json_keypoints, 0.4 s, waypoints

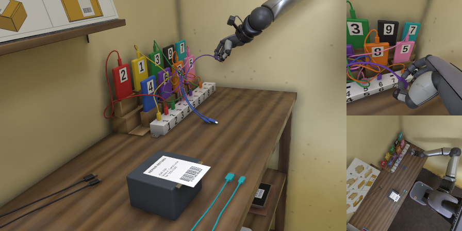R 540 -333 165, 42 38 -82, 66 -75 -1, 2, tips 15 29 90, 16 49 92, 6 37 53, -8 36 47. Base. Camera 160 702 419, 45 -81 -38, -89 -45 -8
{"arm": {"points": [489.1, -378.9, 263.6, 532.8, -324.9, 165.1, 547.2, -341.2, 165.0], "thumb": [15.0, 28.8, 90.5], "index": [16.0, 49.0, 91.7], "middle": [5.5, 37.3, 53.4], "ring": [-8.1, 35.8, 47.1]}, "base": [0.0, 0.0, 0.000]}

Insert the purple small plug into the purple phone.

{"arm": {"points": [454.3, -298.1, 289.7, 542.3, -249.1, 223.6, 550.1, -267.5, 223.4], "thumb": [16.8, 42.4, 83.3], "index": [17.8, 36.0, 83.7], "middle": [5.5, 37.3, 53.3], "ring": [-8.1, 36.0, 47.7]}, "base": [0.0, 0.1, 0.000]}
